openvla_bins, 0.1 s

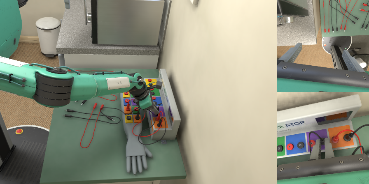R 79 83 1159, 51 59 63, 11 68 -73, 11. L -317 -436 1212, -10 74 67, -12 66 -74, 110. Camera 931, 10 -74 -67

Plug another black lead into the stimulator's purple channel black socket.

128 128 128 128 128 128 0 128 128 128 128 128 128 255
